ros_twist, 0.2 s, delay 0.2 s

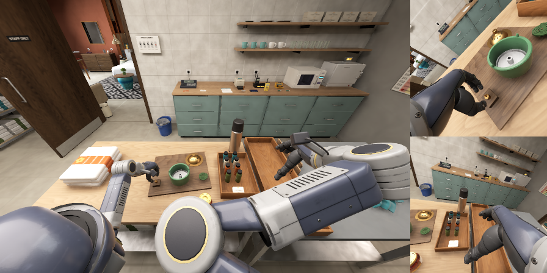R 483 -87 1281, 18 37 -91, 98 -6 17, 96, tips 15 -12 123, 21 106 124, 4 106 125, -13 107 122, -28 104 102. L 450 458 975, 0 0 -100, -99 -15 0, 27, tips 14 -26 124, 24 -68 126, 7 -68 125, -10 -40 66, -21 -39 59. Base. Camera 114 33 1613, 75 28 -61, 35 -94 0

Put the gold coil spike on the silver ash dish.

right_twist: {linear: {x: 0.000, y: 0.000, z: 0.000}, angular: {x: 0.00, y: 0.00, z: 0.00}}
right_gripper: {position: 0.096}
right_thumb: {thumb_x: 0.000, thumb_y: 0.000, thumb_z: 0.000}
right_index: {index_x: 0.000, index_y: 0.000, index_z: 0.000}
right_middle: {middle_x: 0.000, middle_y: 0.000, middle_z: 0.000}
right_ring: {ring_x: 0.000, ring_y: 0.000, ring_z: 0.000}
right_little: {little_x: 0.000, little_y: 0.000, little_z: 0.000}
left_twist: {linear: {x: -0.002, y: -0.001, z: -0.064}, angular: {x: 0.05, y: -0.02, z: 0.04}}
left_gripper: {position: 0.028}
left_thumb: {thumb_x: 0.000, thumb_y: 0.000, thumb_z: 0.000}
left_index: {index_x: 0.000, index_y: 0.000, index_z: 0.000}
left_middle: {middle_x: 0.000, middle_y: 0.000, middle_z: 0.000}
left_ring: {ring_x: 0.000, ring_y: 0.000, ring_z: 0.000}
left_little: {little_x: 0.000, little_y: 0.000, little_z: 0.000}
cmd_vel: {linear: {x: 0.000, y: 0.000}, angular: {z: 0.00}}
